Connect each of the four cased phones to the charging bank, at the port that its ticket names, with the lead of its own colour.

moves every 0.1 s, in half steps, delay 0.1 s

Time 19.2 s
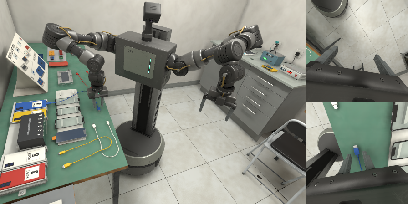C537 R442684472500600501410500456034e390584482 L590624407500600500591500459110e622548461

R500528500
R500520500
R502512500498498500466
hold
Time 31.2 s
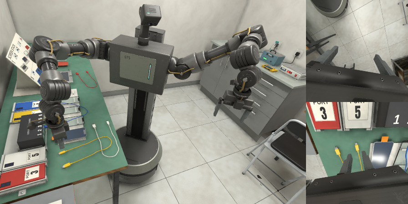C537 R420674386500600499441500581030e396586440 L607624404500600500597500476110e629548463

R498536500
R498546500
R498548500
R498542500
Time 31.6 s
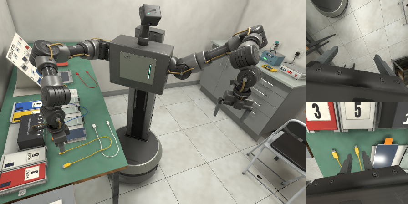C537 R420682386500600500441500581030e396590439 L607624404500600500597500476110e629548463

R500534500
R500526502
R502516500
R500508500
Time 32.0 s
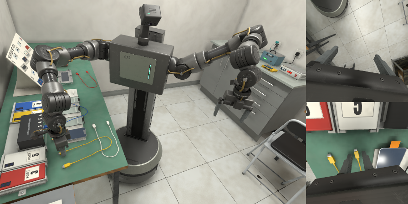C537 R420688387500600500441500581030e396595438 L607624404500600500597500476110e629548463

R500504500
hold
R500502500500498500470
hold
hold
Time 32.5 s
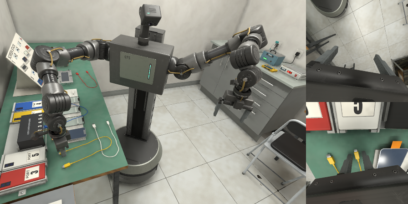C537 R420689386500600500441500581030e396596438 L607624404500600500597500476110e629548463

hold
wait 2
R500498500
R500486500
R500466500
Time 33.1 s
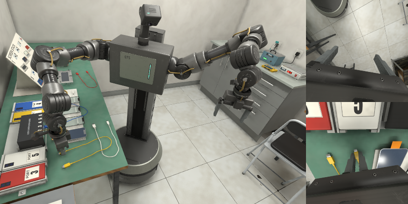C537 R420689387500600500441500580011e396596438 L607624404500600500597500476110e629548463

R498436502e498452512
R494414506
R488402518500502500500
R481404532500504500500
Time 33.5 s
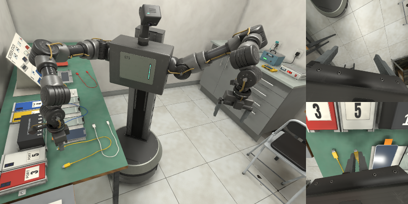C537 R419678387500600499441500580011e395588440 L607624404500600500597500476110e629548463

R464428559500506500500
R450458583502508500500e430450566
R443484599502510498500e420464574
R443498601502510498500e420480576
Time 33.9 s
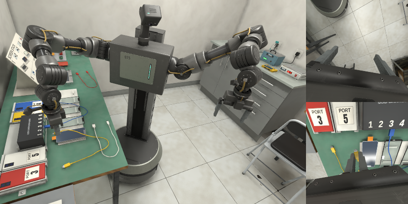C537 R413663397499600498444501583011e385577450 L607624404500600500597500476110e629548463

R441504602502510500500
R439504602502510500500
R439502604502510500500
R441502606502510500500
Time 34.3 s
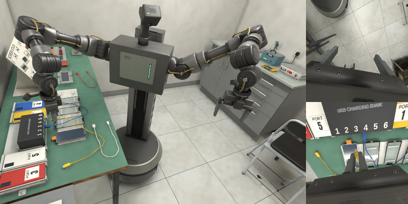C537 R402663417500600499450501586011e369574466 L607624404500600500597500476110e629548463

R443500603500510500500
R443502603500510500500
R443518597502508500500e445526597
R446538587502508500500e456536583
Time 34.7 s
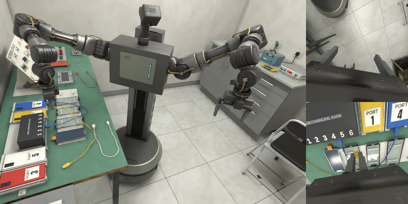C537 R390663438500600498456501590011e355578486 L607624404500600500597500476110e629548463

R463568553
R479588519
R490586500
R492566496
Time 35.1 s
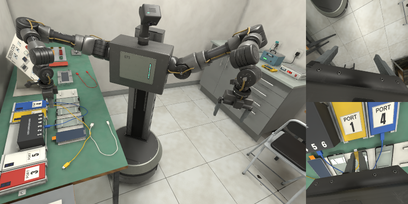C537 R382675450500600499459500591011e348586496 L607624405500600500597500476110e629548463

R492538498
R492520500
R494508500
hold
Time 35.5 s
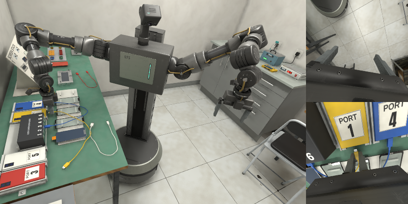C537 R381685450500600499459500591011e348592495 L607624404500600500597500476110e629548463

hold
hold
hold
hold
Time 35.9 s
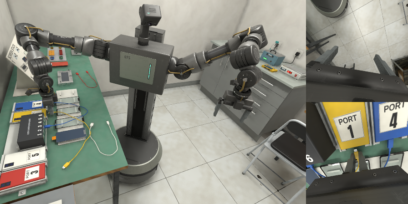C537 R380685450500600499459500591011e348592495 L607624404500600500597500476110e629548463

R498498500
R496496500
R492496500
R490498498
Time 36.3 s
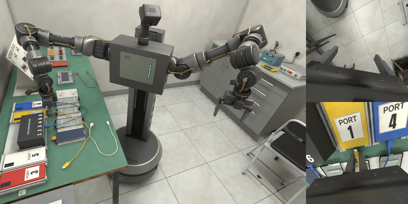C537 R380685449500600499459500591011e348592495 L607624404500600500597500476110e629548463

R490498498
R490498496
R490498496
R488500494
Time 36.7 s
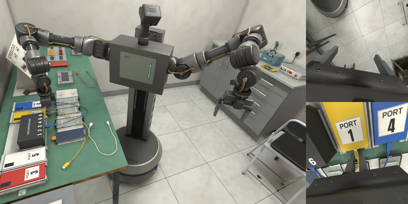C537 R378685449500600500459500591011e347592496 L607624404500600500597500476110e629548463

R486500494
R484500494
R482498492
R482498492
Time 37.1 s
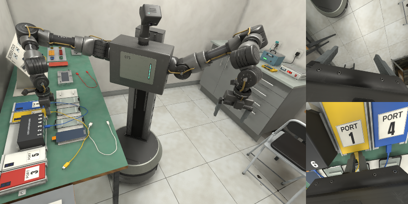C537 R377685448501600500459500591011e347593496 L608624404500600500597500476110e629548463

R480498491
R498502500500500500500
R498502500498502504500
hold
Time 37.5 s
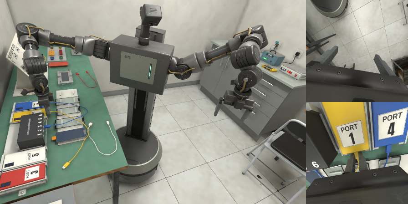C537 R377685448502600500459500591011e347593497 L608624405500600500597500476110e629548463

hold
hold
R496500500500500500500
R496500498500500500514
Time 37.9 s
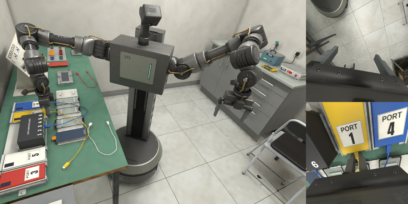C537 R377685448500600500459500591011e347593496 L607624404500600500597500476110e629548463

R496500498498500502506
hold
R500500502500500502500
R500498500
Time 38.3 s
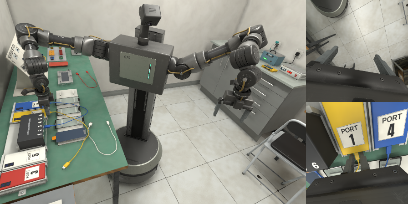C537 R376685448500600499459501591017e347593497 L607624404500600500597500476110e629548463

R500486500
R500472500500500500511
R502446504
R504424506500502500500
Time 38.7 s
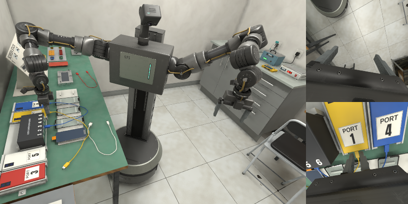C537 R376681448500600499459500591024e347592497 L607624404500600500597500476110e629548463

R514414502500510500500e510452510
R528420497500522500500e518438498
R546444491502538500500e525442477
R560472488502552500500e527458459
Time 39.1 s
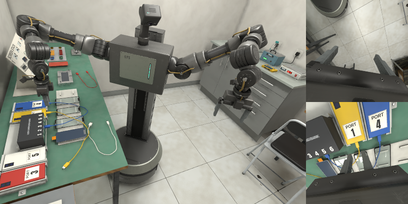C537 R380665448499600499469501595028e349583499 L607624404500600500597500476110e629548463

R568494486502558500500e527472447
R570500486500560500500e529478445
R570502486500560498500e531482445
R570500486500562498500
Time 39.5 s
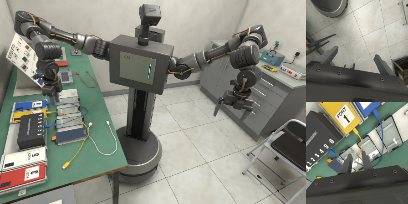C537 R393663445499600499508501600028e354576490 L607624404500600500597500476110e629548463

R570498486500562498500
R570498484500562500500
R570502484500560500500
R570508484500562500500
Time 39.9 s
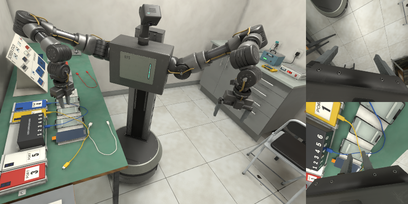C537 R407663442499600500549501587028e361572478 L607624404500600500597500476110e629548463

R568514484500560498500e548494441
R568518484500560498500e550498441
R566526484500560498500e550506441
R564532484498558500500e546522439
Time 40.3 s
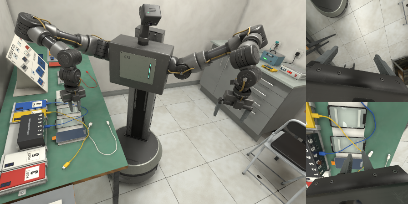C537 R421666439499600501580500560028e371571466 L607624404500600500597500476110e629548463

R560540488498554500500e544534441
R556544491500550500500
R544544493500542498500
R532536495500530498500
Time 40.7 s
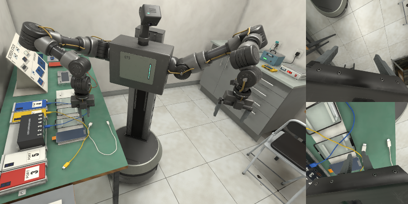C537 R433674436499600501596501527028e381577453 L607624404500600500597500476110e629548463

R522526499500518500500
R514516500500512500500
R508508500
hold
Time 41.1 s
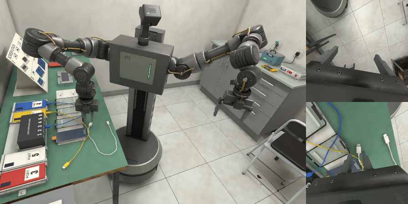C537 R437679436499600501599501514028e385581448 L607624404500600500597500476110e629548463

R500500500
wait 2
R502510500500504500503
R504520500500506500500e500526490
R508526500500506500500e478596485
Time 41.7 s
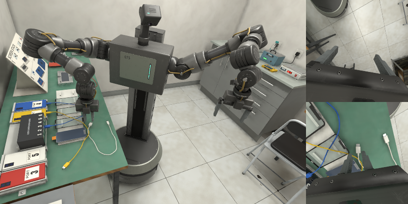C537 R438680436499600501599500513028e386582448 L607624404500600500597500476110e629548463

R502526498500506500500e468636489
R496528500500506500497e476618495
R496526500498504500500e490566500
R502520502e500532498 Le500500500
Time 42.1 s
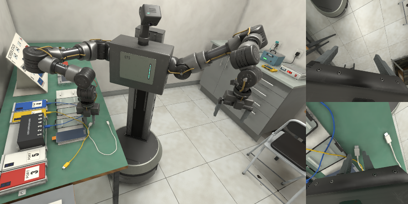C537 R438685435500600501600500509031e382602446 L607624404500600500597500476110e629548463

R504514502
R504508500
R500508500
hold
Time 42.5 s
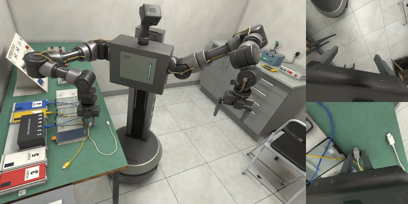C537 R439688436499600500600500508028e382607445 L607624404500600500597500476110e629548463

R500502500500500500497
R500502500500500500496
R500502500500500500509
R500502500500500500497
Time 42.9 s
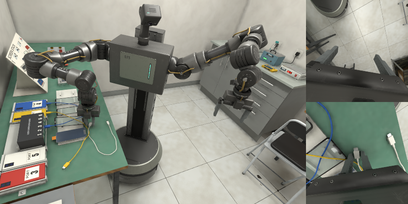C537 R439688436499600500600501508024e382607445 L607624404500600500597500476110e629548463

R500500500
hold
R500498500500500500497
hold
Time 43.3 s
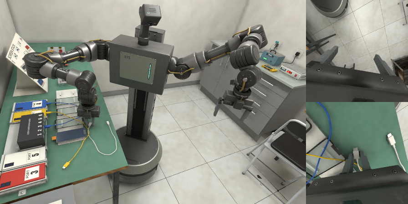C537 R439689436499600500600501508021e382607445 L607624404500600500597500476110e629548463

R500500500500500500497
hold
R500500500500500500497
R500502500
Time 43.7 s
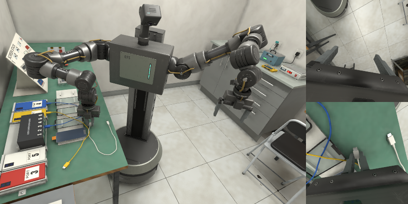C537 R439689436499600500600501508016e382607445 L607624404500600500597500476110e629548463

R500504500e498492500
R500506500500500500496e502486498
R500506502500500500509e502486498
R500508500e504490498
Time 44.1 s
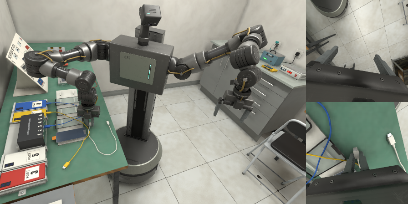C537 R439689436499600500600501508015e382605445 L607624404500600500597500476110e629548463

R500510500e504492498
R500508500e504494498
R500508500e502496498
Re502502498
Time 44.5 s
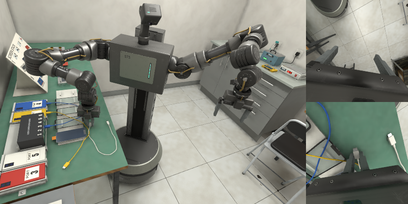C537 R439689435500600500600500508016e383603445 L607624405500600500597500476110e629547463

hold
hold
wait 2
R500510500
R500512500e502496498
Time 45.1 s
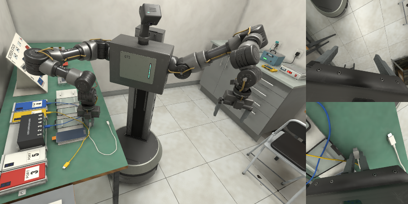C537 R439689435500600500600500508016e383602445 L607624405500600500597500476110e629548463

Re508490496
R500514500
Re508498494
hold
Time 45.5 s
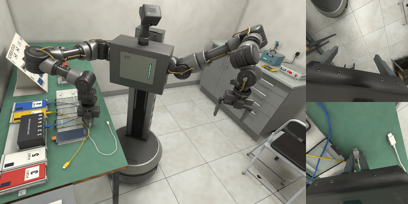C537 R439689435499600500600501508016e383600445 L607624405500600500597500476110e629548463

hold
hold
hold
R500510500502500500490
R500504500
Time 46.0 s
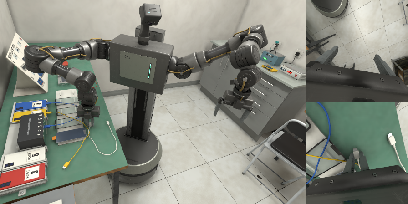C537 R439689435500600500600500508016e383599445 L607624405500600500597500476110e629548463

R498492500500496500500e504478502
R498474500500490500500e510452504
R498450500500480500500e508420512
R498432500500472500500e508412518
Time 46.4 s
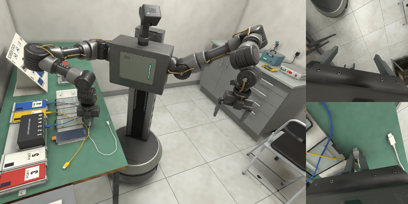C537 R438687435500600500599500511015e384595445 L607624404500600500597500476110e629548463

R492418498500464500500e495416530
R484414496502460500500
R472430495502450500500
R460450493500442500500
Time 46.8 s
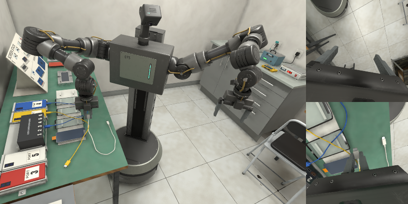C537 R437672435500600500594500534015e383579450 L607624404500600500597500476110e629548463

R450468491500436500500
R444480491500434500500
R442490488500434502500e471482537
R442494488500434502500e477474537
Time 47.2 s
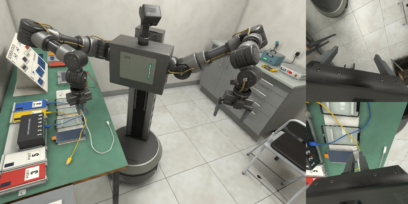C537 R428664433500600500572500570015e376575458 L607624404500600500597500476110e629548463

R440496488500436500500e475482537
R436498488500434500500
R436502490498434500500
R438502490498434500500
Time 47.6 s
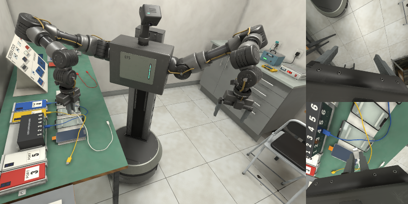C537 R416663431500600500534500594015e371572466 L607624404500600500597500476110e629548463

R440502488500436502500
R440502488500436502500
R440508486498436502500e481504524
R440518488498440504500e481510520
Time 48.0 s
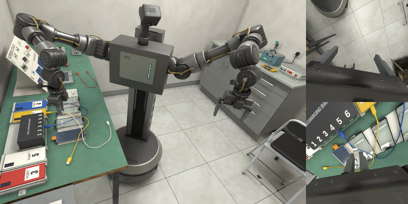C537 R403664429500600500490500599015e365574472 L607624404500600500597500476110e629548463

R452544491498458504500e482532504
R470570493498478504500
R484576494498492504500
R492562496498498506500
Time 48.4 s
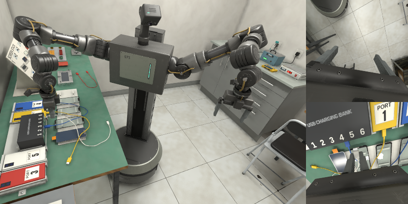C537 R394672427498600498460501592015e362579473 L607624404500600500597500476110e629548463

R494538498
R492520498498500504500
hold
R496502500498500502500
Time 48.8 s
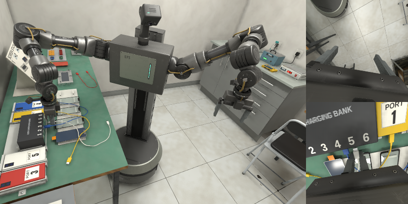C537 R392681426495600497459500591015e361585470 L607624404500600500597500476110e629548463

R500500500
hold
hold
R498498500
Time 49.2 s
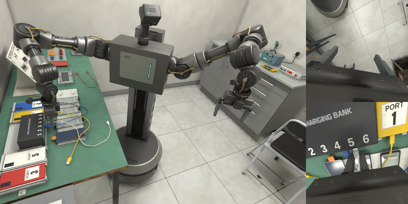C537 R392681426494600496459501591015e361585471 L607624404500600500597500476110e629548463

R494498500
R490498498
R490498496
R490498496
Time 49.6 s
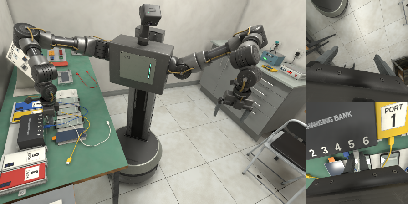C537 R391681426494600496459501591015e361585471 L607624404500600500597500476110e629548463

R490500496
R490500496
R488500494
R486500494
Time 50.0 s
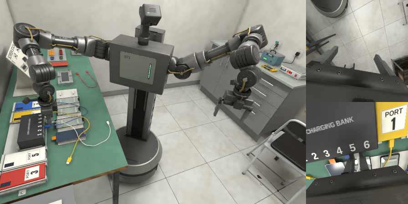C537 R389681425495600497459501591015e360585471 L607624404500600500597500476110e629548463

R484500492
R482500492
R482500492
R482500492
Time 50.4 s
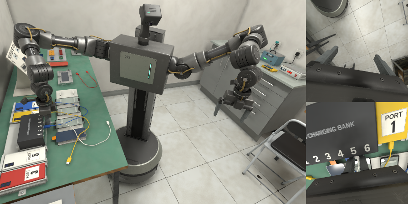C537 R388681425495600497459501591015e360585472 L608624405500600500597500476110e629548463

R478500489
R498502498500500500500
R498502498498502502500
hold
